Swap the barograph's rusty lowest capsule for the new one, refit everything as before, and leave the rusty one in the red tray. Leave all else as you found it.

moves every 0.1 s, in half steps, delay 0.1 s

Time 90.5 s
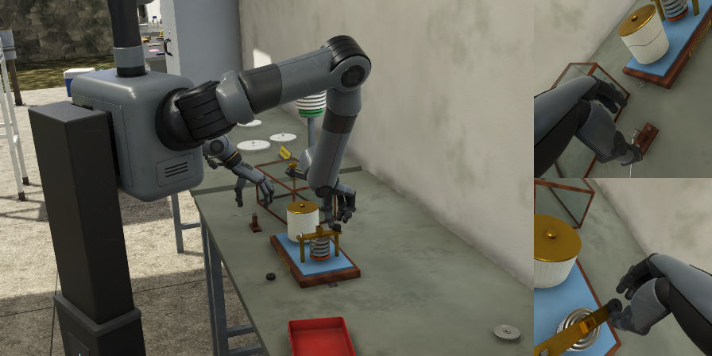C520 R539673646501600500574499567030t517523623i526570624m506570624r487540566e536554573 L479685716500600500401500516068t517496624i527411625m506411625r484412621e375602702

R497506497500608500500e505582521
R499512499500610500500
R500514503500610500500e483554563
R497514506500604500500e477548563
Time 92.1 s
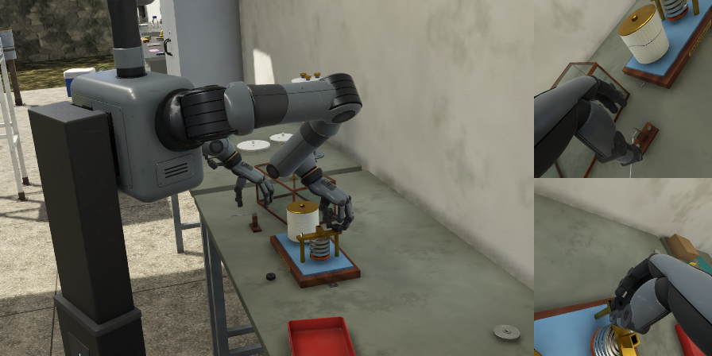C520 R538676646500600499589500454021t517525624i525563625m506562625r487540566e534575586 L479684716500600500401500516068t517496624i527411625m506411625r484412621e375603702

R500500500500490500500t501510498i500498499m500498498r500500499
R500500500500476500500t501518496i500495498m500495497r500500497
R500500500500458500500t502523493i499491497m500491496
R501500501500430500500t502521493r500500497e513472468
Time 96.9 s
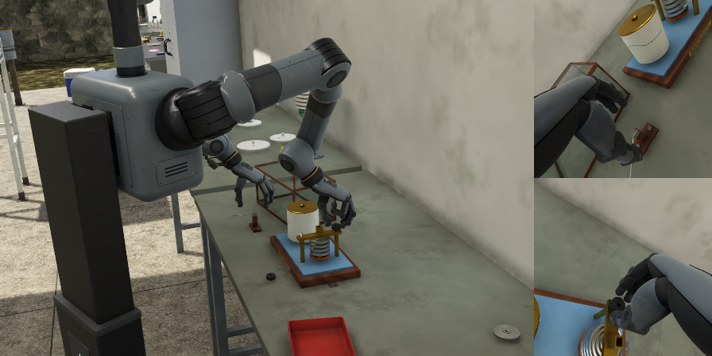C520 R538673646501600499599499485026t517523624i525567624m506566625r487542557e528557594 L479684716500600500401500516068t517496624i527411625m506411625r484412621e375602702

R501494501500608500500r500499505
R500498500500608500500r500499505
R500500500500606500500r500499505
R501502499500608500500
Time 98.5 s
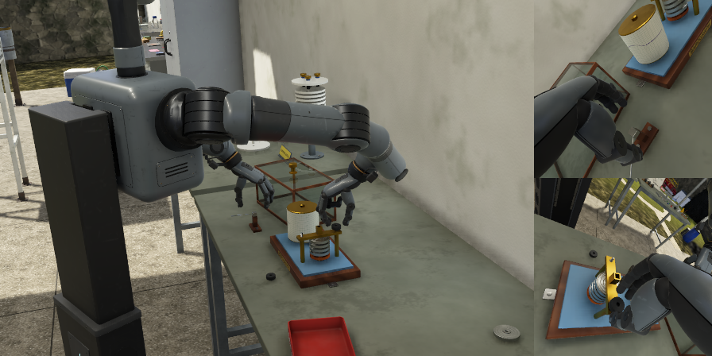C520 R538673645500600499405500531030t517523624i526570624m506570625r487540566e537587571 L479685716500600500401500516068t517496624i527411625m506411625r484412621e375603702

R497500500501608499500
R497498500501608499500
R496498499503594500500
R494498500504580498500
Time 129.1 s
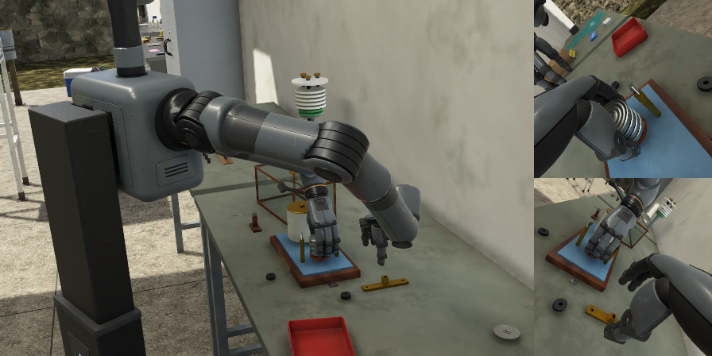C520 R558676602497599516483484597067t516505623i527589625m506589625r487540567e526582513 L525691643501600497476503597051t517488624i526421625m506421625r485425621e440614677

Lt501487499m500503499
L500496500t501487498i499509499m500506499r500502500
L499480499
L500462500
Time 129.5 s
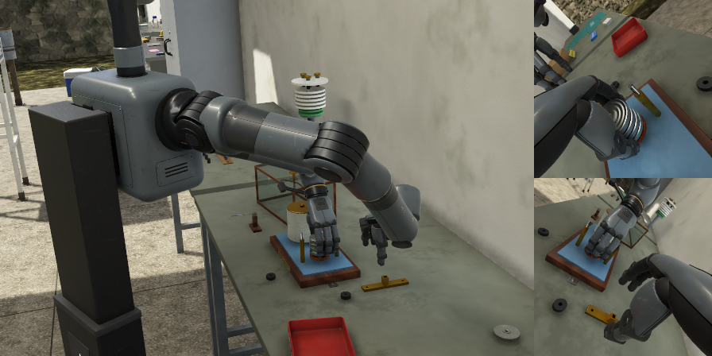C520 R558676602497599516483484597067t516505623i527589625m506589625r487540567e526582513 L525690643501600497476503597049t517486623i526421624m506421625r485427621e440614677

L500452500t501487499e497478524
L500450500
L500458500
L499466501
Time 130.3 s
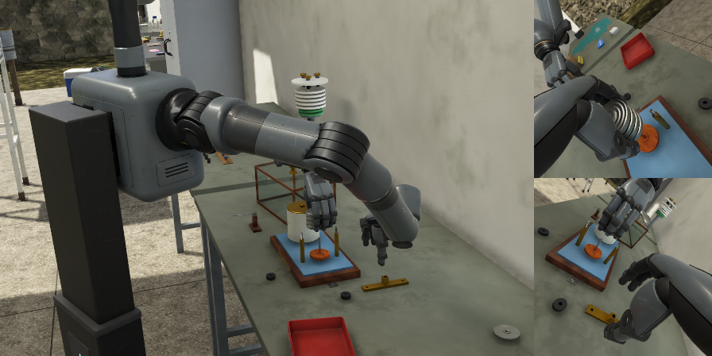C520 R558676602497599516483484597067t516505623i527589625m506589625r487540567e526582513 L523670645501600497474503597049t517487624i526422624m506421625r485428621e436608686

L423490552500488500500
L416512556500486500500e409498547
L418528555499486501500e411500535
L422536553499488501500e415502525
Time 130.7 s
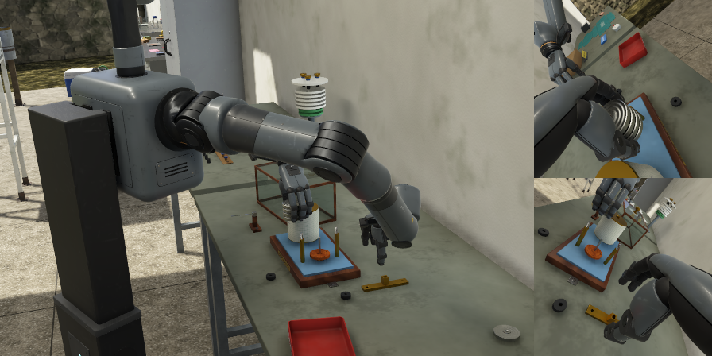C520 R558676602497599516482484597067t516505623i527589625m506589625r487540567e526582513 L506670656502600498465503594049t517487624i526422624m506421625r485428621e418607698

L424544550499488501500e417504517
L426548549501488501500e423502511
L426552549501488501500e427502506
L430556547499488501500e435502500
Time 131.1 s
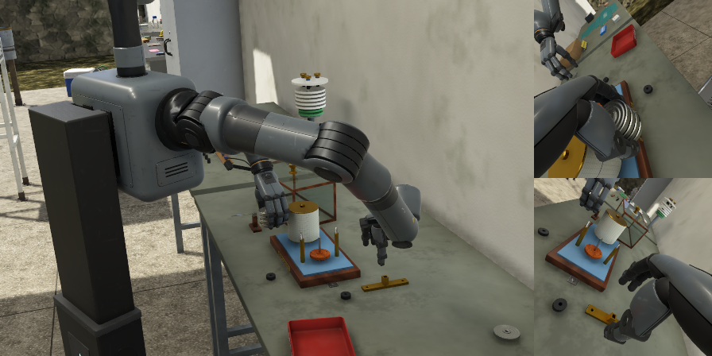C520 R558676602497599516483484597067t516505623i527589625m506589625r487540567e526582513 L489680667501600498456502590049t517487624i526422624m506421625r485428621e399607702

L436562544499490501500e443504497
L444562538500490500500
L462556524
L479546514501498501500
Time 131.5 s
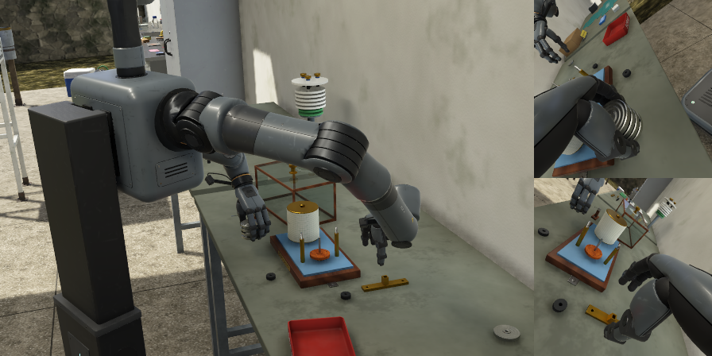C520 R558676602497599516483484597067t516505623i527589625m506589625r487540567e526582513 L476693676501600498449503586049t517487624i526422624m506421625r485428621e387609701

L494526503
L500506500
hold
hold
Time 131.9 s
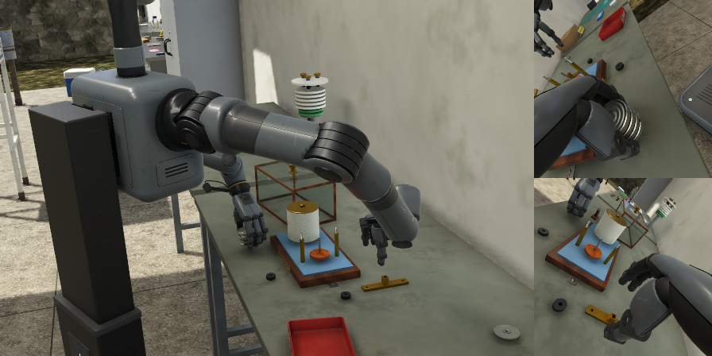C520 R558676602497599516483484597067t516505623i527589625m506589625r487540567e526582513 L474698677501600498449502586049t517487624i526422624m506421625r485428621e386611700

hold
hold
R487484515499498499500
R472470534496496499500
R455470559493494499500
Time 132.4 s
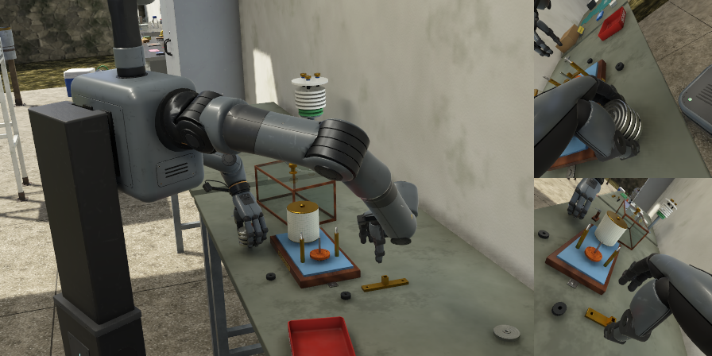C520 R556673604497599515481485597067t516505623i527589625m506589625r487540567e526581513 L474698677500600498449502586049t517487624i526422624m506421625r485428621e386611700

R437480581493492499500 L499500501499498499500
R428492591491492498500
R426504593491492498500 L499500501500500500500
R429516590491492498500 Lt502486498
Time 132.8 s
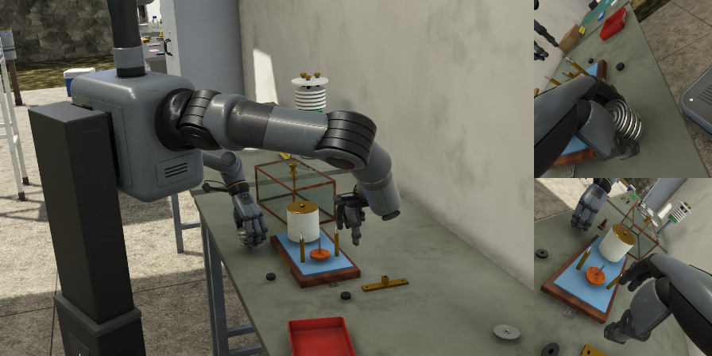C520 R542670622498600508476492597067t516505623i527589625m506589625r487540567e531579521 L474698677501600498448503586049t517487624i526422624m506421625r485428621e385611700

R432532584493492499500
R440554572493494499500
R452570559494496497500
R471574535
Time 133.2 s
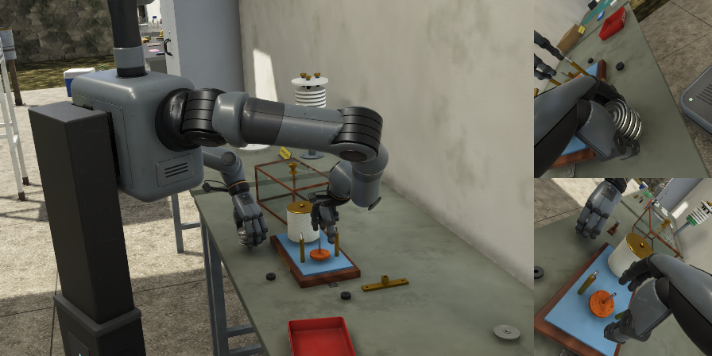C520 R528680639499600502470498596067t516505623i527589625m506589625r487540567e538582540 L474698677501600498449502586049t517486623i526422624m506421625r485428621e385611700

R489570512500498500500
R499554499
R500534497
R500516497
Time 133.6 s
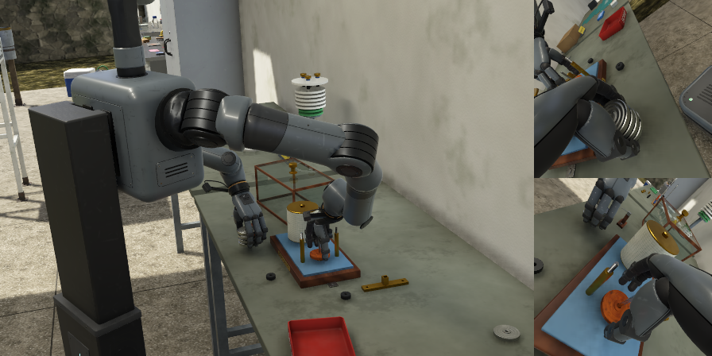C520 R526693642500600501469499595067t516505623i527589625m506589625r487540567e537593549 L474698677501600498449502586049t517486623i526422624m506421625r485428621e385611700

L500500500
hold
hold
R500500500
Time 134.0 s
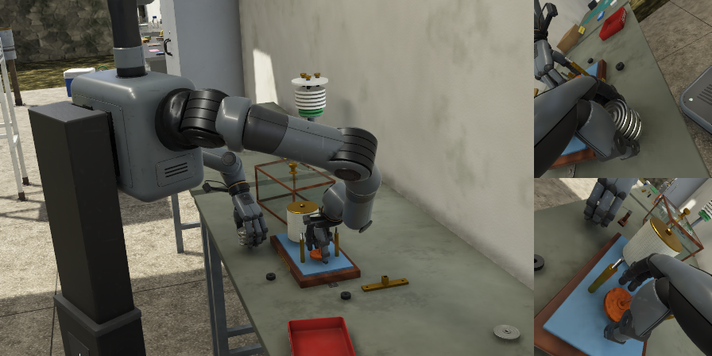C520 R525695642500600501469499595067t516505623i527589625m506589625r487540567e537595548 L474698677501600498449502586049t517486623i526422624m506421625r485428621e386611700

hold
Rt500505500i500497500m500495500
hold
Rt500505500i500497500m500495500
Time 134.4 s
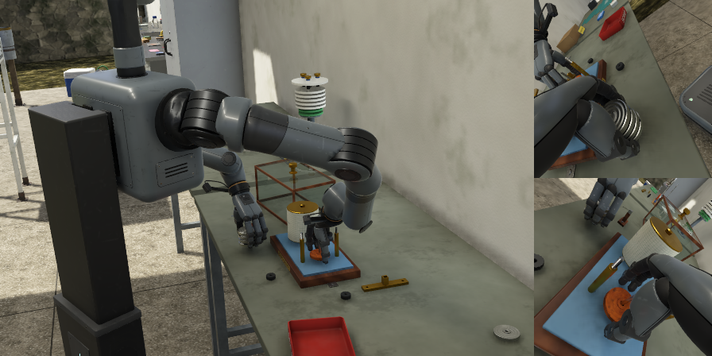C520 R526695642500600502469498595063t516507623i527587625m506587625r487540567e537595549 L474698677501600498449502586049t517486623i526422624m506421625r485428621e386611700

Rt500505500i500497500m500495500
Ri500497500m500495500
Rt500499500i500496500m500495500
Ri500496500m500495500
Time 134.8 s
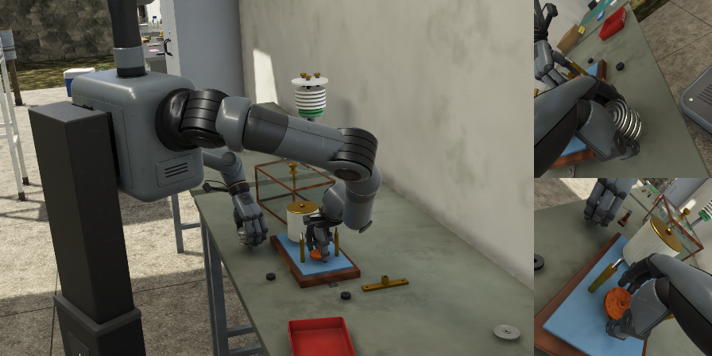C520 R526695642500600502469498595054t516511623i527584625m506580625r487540567e537595549 L474698677501600498449502586049t517486623i526422624m506421625r485428621e386611700

Ri500496500m500498500
Ri500495500m500501500
Ri500495500
Ri499494500
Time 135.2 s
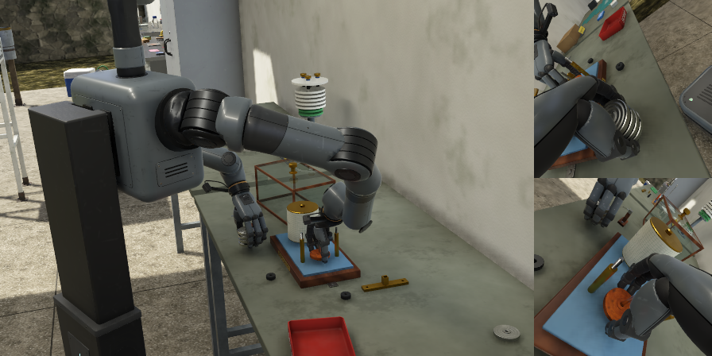C520 R525695642500600502469498595053t516509623i526578625m506579625r487540567e537595549 L474698677501600498449502586049t517486623i526422624m506421625r485428621e386611700

Rt500501500i500499500m500499500
Rt501506500i500497499m500497499r500500499
Rt501511500i500495499m500495499r500500497
Rt501513499i499493499m500494499
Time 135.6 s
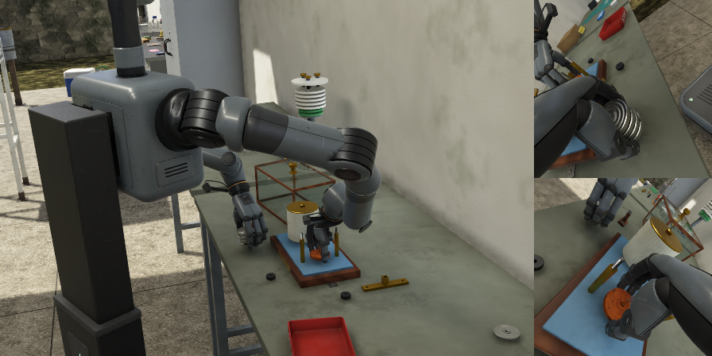C520 R525695642500600502469498595051t517510624i526577625m506578624r487540566e537595549 L474698677501600498449502586049t517486623i526422624m506421625r485428621e386611700

Rr500500497
R500486500t501513499i499492499m500494499r500500497
R500462500r500500497
R500444500r500500497
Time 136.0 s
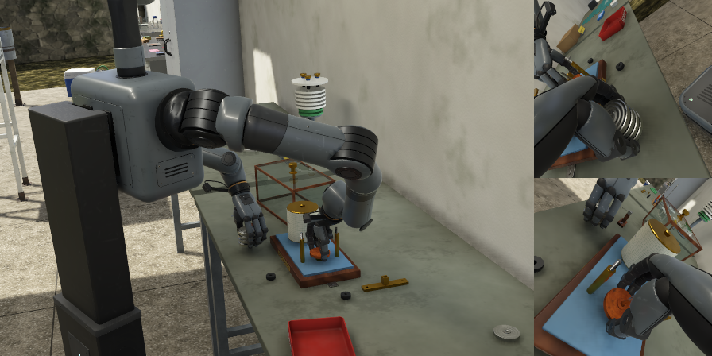C520 R526693642500600502469498595049t517512624i526577625m506577625r487540562e537594548 L474698677501600498449502586049t517486623i526422624m506421625r485428621e386611700

R500436500
R498434493500502500500r500501497
R499436483500504500500
R496450453499508501500
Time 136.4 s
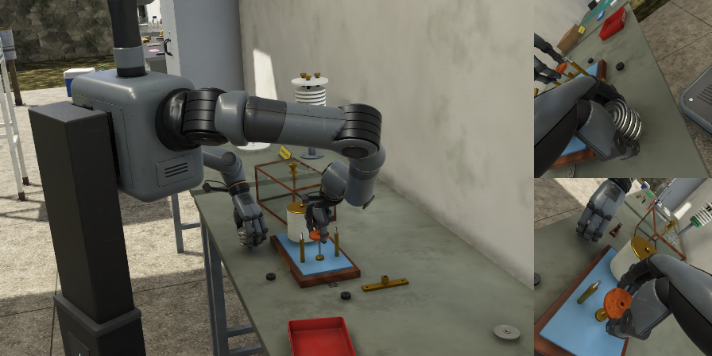C520 R526679641500600502470498595049t516512624i526576625m506577625r487541559e539583547 L474698677501600498449502586049t517486623i526422624m506421625r485428621e386611700

R493466415499514501500r500501498
R488486389500518500500
R486500379500518500500
R489508390499518501500
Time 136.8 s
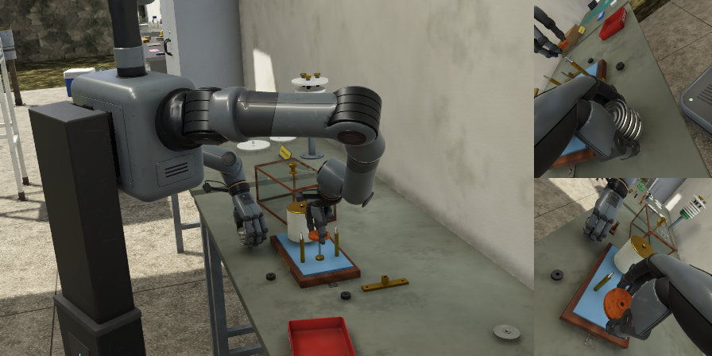C520 R524673622501600502481498598049t516512624i526576625m506577625r487542557e536571532 L474698677501600498449502586049t517486623i526422624m506421625r485428621e386611700

R492510411499514501500
R494510427500512500500
R494512435500512500500
R495510449500508500500
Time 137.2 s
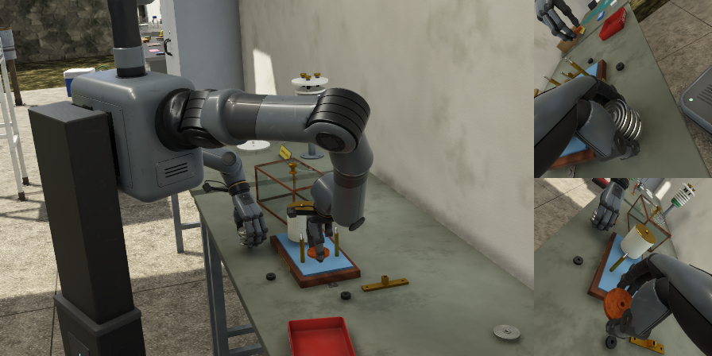C520 R522675602501600502492498600049t516512624i526576625m506577625r487542556e527568514 L474698677501600498449502586049t517486623i526422624m506421625r485428621e386611700

R495508461500506500500
R498506466500506500500
R497508468500506500500
R496508469
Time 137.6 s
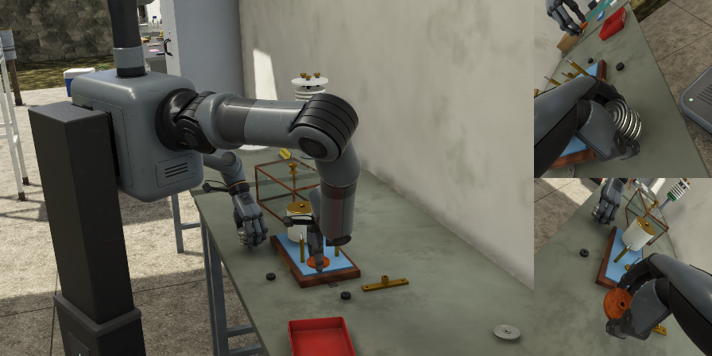C520 R522676594500600502497498600049t516512624i526576625m506577625r487542556e520569506 L474698677501600498449502586049t517486623i526422624m506421625r485428621e386611700

R494508468499504501500
R496506466500506500500
R496508466500506500500
R494510462500506500500
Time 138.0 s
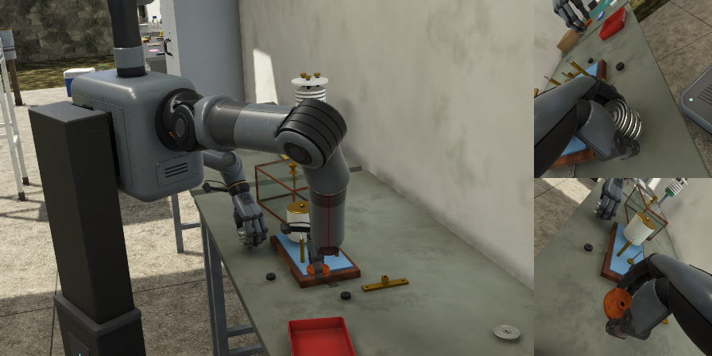C520 R521678587500600502501498600049t516512624i526576625m506577625r487542556e515569500 L474698677501600498448502586049t517486623i526422624m506421625r485428621e386611700

R497508462500506500500
R497508462500508500500
R497508462500508500500
R497510462500508500500
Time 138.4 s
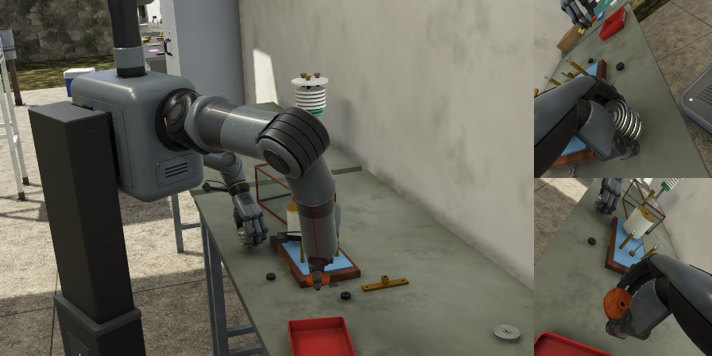C520 R520680578500600502507498600049t516512624i526576625m506577625r487542556e507571493 L474698677501600498449502586049t517486623i526422624m506421625r485428621e386611700

R494516441500510500500
R490526407500514500500
R490530399500516500500
R491524418501514499500e409526466
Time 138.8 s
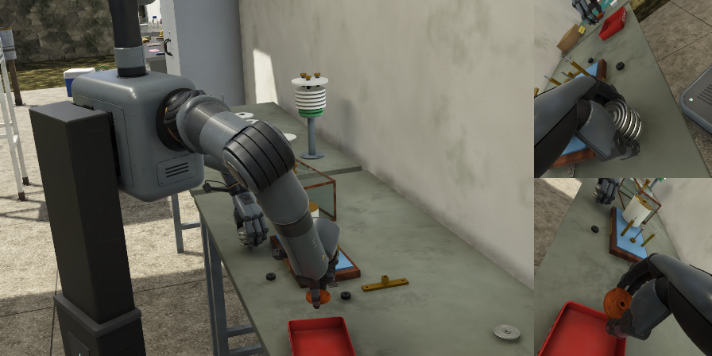C520 R519684562500600502516498599049t516512624i526576625m506577625r487542556e493573484 L475698677501600498448502586049t517486623i526422624m506421625r485428621e386611700

R493522437501512499500e397546474
R495526444497510500500e393562484
R494532454497508503500e423552495
R496530469499506501500
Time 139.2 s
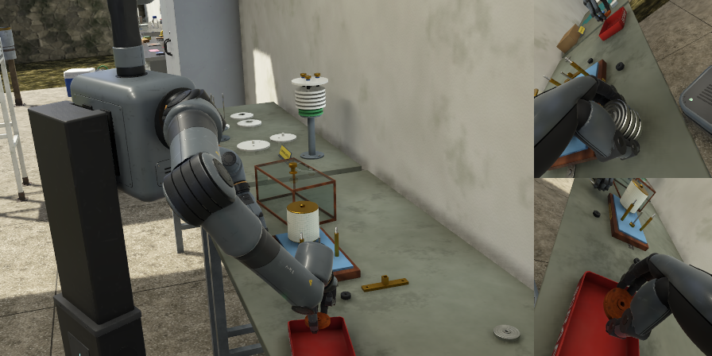C520 R517690548501600501524498597049t516512624i526576625m506577625r487542556e469583478 L474698677501600498449502586049t517486623i526422624m506421625r485428621e386611700

R498518485
hold
hold
Rt500512499r500501500
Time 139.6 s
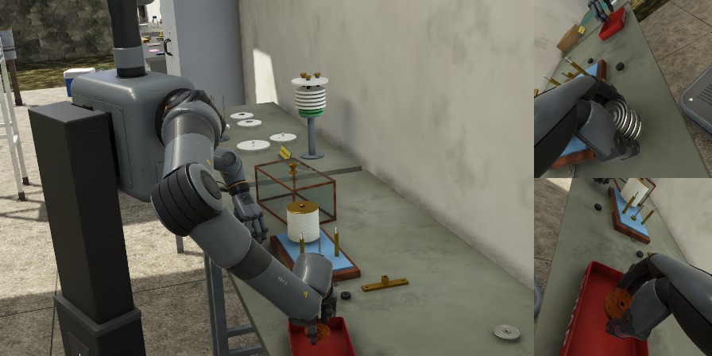C520 R516693545500600501526499597049t516512624i526576625m506577625r487542556e464587478 L474698677501600498449502586049t517486623i526422624m506421625r485428621e386611700

hold
hold
R506508497500496500500
R514522494500490500500
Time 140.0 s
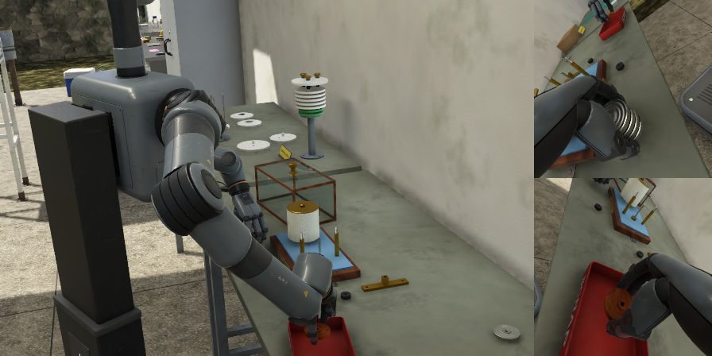C520 R516693545500600501525499597048t516512624i526576625m506577625r486543556e465587478 L474698677501600498449502586049t517486623i526422624m506421625r485428621e386611700

R513534495500488500500
R506540497
R500536500
R497526500
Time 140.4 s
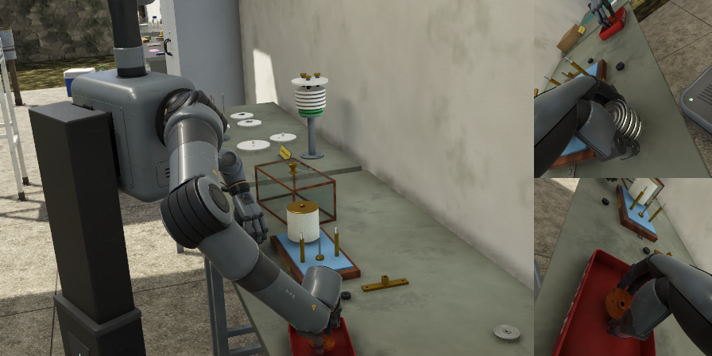C520 R518701544500600501520499598048t516512624i526576625m506577625r486543556e467593480 L475698677501600498449502586049t517486623i526422624m506421625r485428621e386611700

R499514499
R500504500
hold
hold
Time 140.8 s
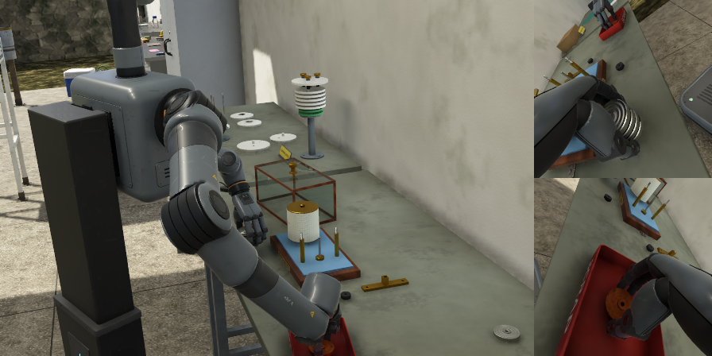C520 R518703544500600501520499598049t516512624i526576625m506577625r486543556e467596480 L474698677501600498449502586049t517486623i526422624m506421625r485428621e386611700

Rt501509499i500495499m500496499
R500498500t500502500i500499500m500499500
Rt500499500i500501500m500501500
Rt500499500i500502500m500502500
Rt500499500i500502500m500502500
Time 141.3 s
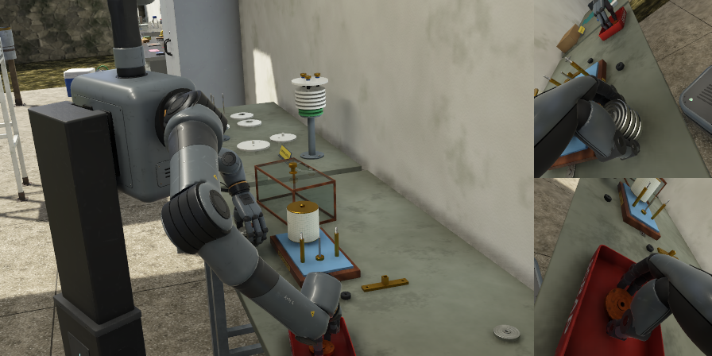C520 R518703544500600501520499598051t515510623i526577625m506578625r486543556e467596480 L474698677501600498449502586049t517486623i526422624m506421625r485428621e386611700

R501496499t500498500i500502500m500503500
R501476499t500494500i501508500m500507500r500499502
R503456500500502500500t501494500i501510500m500509500r500499505
R514452502500506500500t501497500r500499505
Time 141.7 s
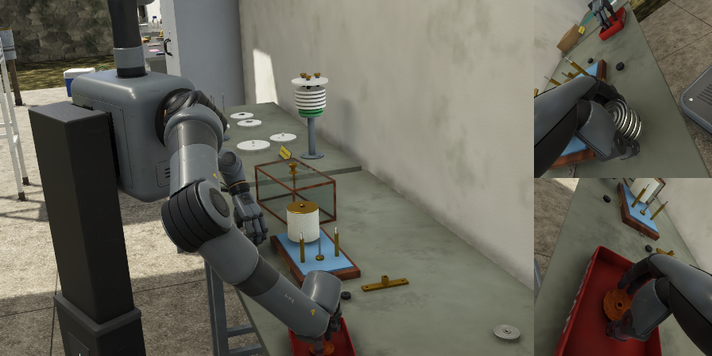C520 R518701544500600501520499598057t515508624i527581625m506582625r486542557e467594480 L474698677501600498449502586049t517486623i526422624m506421625r485428621e386611700

R533460503500512500500r500499505
R568472505500526500500r500499505
R602484507500538500500t501500500r500499504
R621490507500544500500r500500503
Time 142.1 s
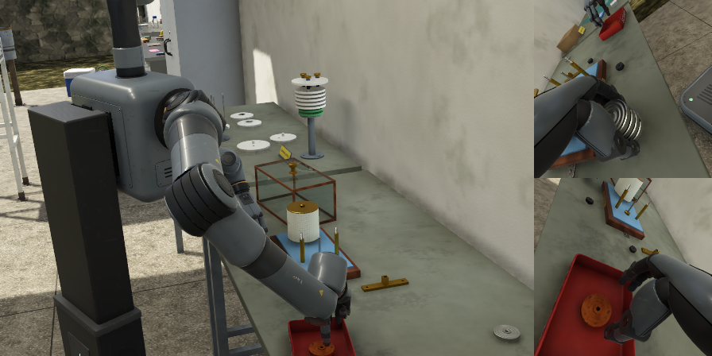C520 R526692544500600501531499595068t516504623i527589625m506589625r487541563e471588479 L474698677501600498449502586049t517486623i526422624m506421625r485428621e386611700

R622494506500544500500
R621496507501544499500r500500501
R619500509501546499500
R618502510500546500500
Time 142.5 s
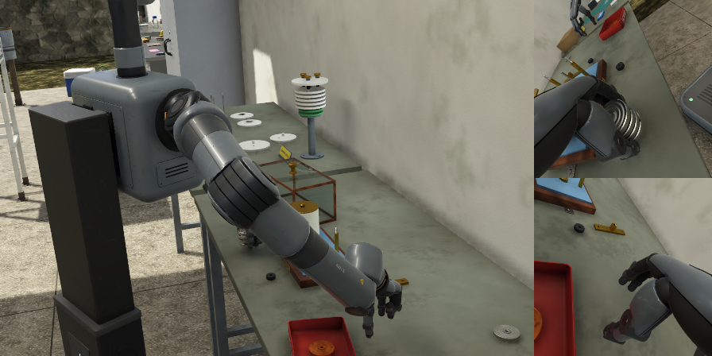C520 R553691546501600501560499580068t517504623i527589625m506589625r487541566e488587483 L474698677501600498449502586049t517486623i526422624m506421625r485428621e386611700

R619502509499544499500
R606502505499538499500
R587504503499532499500
R577504502499530499500
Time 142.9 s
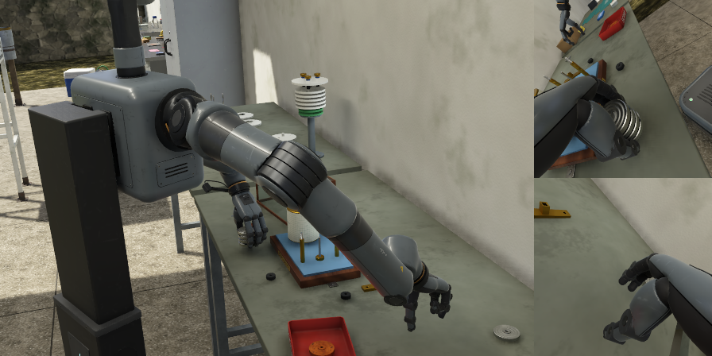C520 R578691548501600501582499557068t517504623i527589625m506589625r487540567e507584494 L474698677501600498448502586049t517486623i526422624m506421625r485428621e385611700

R578502503499530499500
R580504505499530499500
R582506505499530499500e546510553
R594512507499534499500e545520563
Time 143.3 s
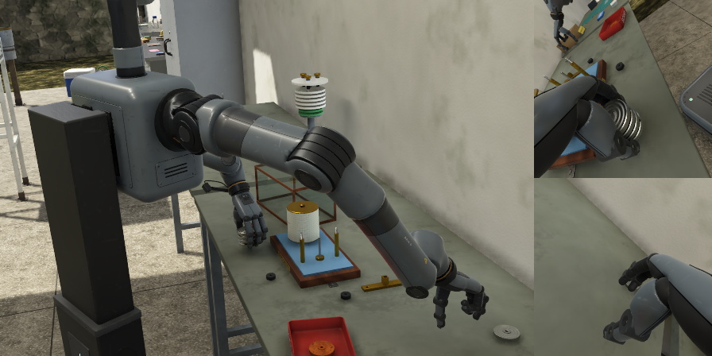C520 R596692549501600501593498536068t517504624i527589625m506589625r487540567e520582505 L474698677501600498449502586049t517486623i526422624m506421625r485428621e386611700

R601518508497538500500e549528580
R593518511499534499500e544532583
R566522511499524499500e530534571
R536514508499512499500e515522543
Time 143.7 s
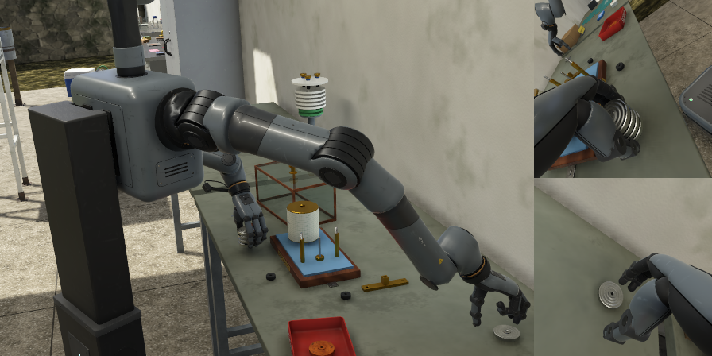C520 R617695550502600500599498510068t517504624i527589625m506589625r487540567e530588521 L474698677501600498449502586049t517486623i526422624m506421625r485428621e386611700

Re503510514 Lt500487499
hold
hold
hold
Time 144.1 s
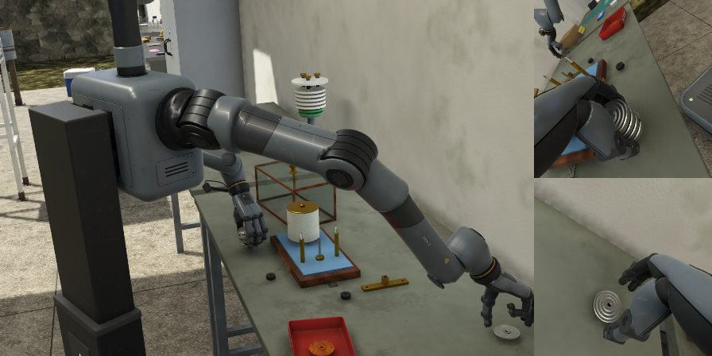C520 R622696551502600500600498505068t517504624i527589625m506589625r487540567e532590527 L474698677501600498449502586049t516487624i526422624m506421625r485428621e386611700

hold
R499502501
R497502503 Lt502486499
hold
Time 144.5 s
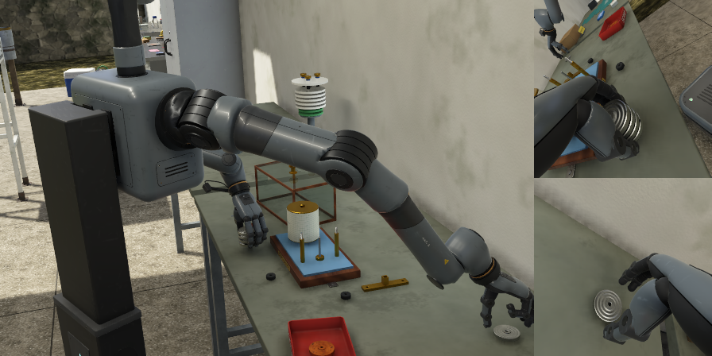C520 R622697552502600499600498505068t517504624i527589625m506589625r487540567e532591526 L474698677501600498449502586049t516487624i526422624m506421625r485428621e386611700

hold
hold
R506516508
R512530514
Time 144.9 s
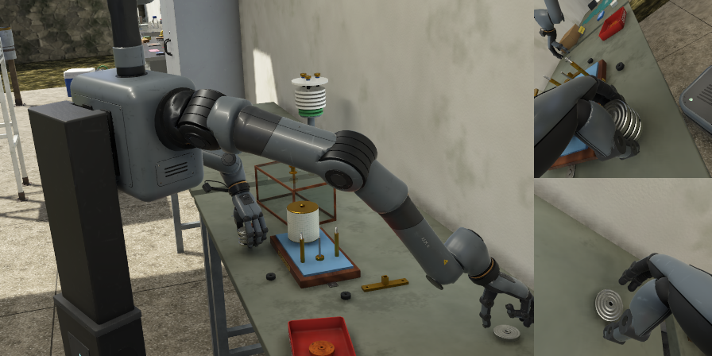C520 R622697552502600500600498505068t517504623i527589625m506589625r487540567e532591526 L474698677501600498449502586049t516487624i526422624m506421625r485428621e386611700

R509536511
R503532503500502500500
R499520499
R499506499
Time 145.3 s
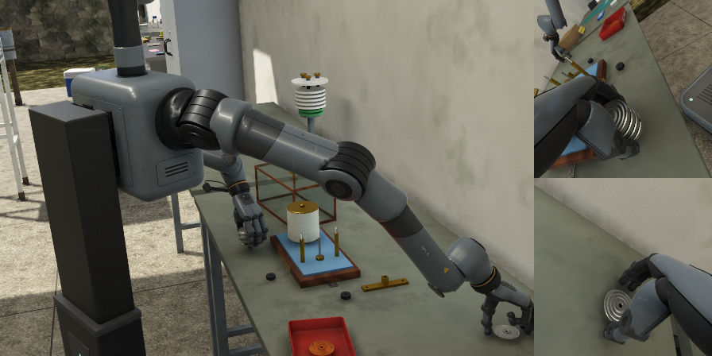C520 R623704554502600500600498505068t517504623i527589625m506589625r487540567e532599532 L474698677501600498449502586049t516487624i526422624m506421625r485428621e386611700

hold
hold
Rt499503500i500498500m500497500
Rt499506500i500496500m500495500
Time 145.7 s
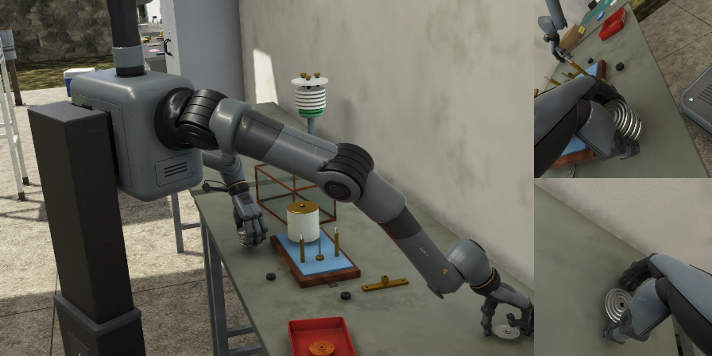C520 R623704554502600500600498504068t517505623i527589625m506589625r487540567e532599533 L474698677501600498448502586049t516487624i526422624m506421625r485428621e386611700

Rm500495500
Rt500506500i500496500m500495500
Rt500506500i500496500m500495500 Lt503486498
Ri500496500m500495500
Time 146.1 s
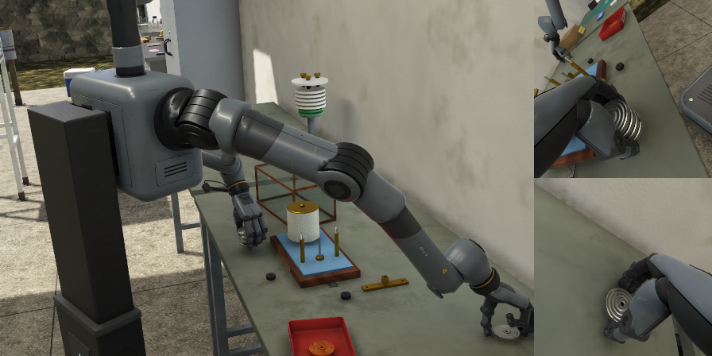C520 R623704554502600500600498504061t517506623i527585625m506583625r487540567e532599533 L474698677501600498449502586049t516487624i526422624m506421625r485428621e386611700

Rt500506500i500495500m500495500
Rt500506500i500495500m500495500
Ri500495500m500495500
Rt500506501i500495500m500495500
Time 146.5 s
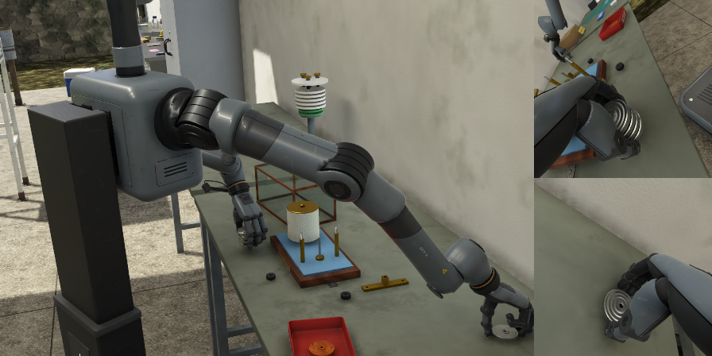C520 R623704554502600500600498504054t517508623i526579625m506577625r487540567e532599533 L474698677501600498449502586049t518487624i526422624m506421625r485428621e386611700

Rt500502501i500495500m500500499
Ri499495500
Rt500503500i500499500m500498500
Rt500508499i500497499m500495499r500500499
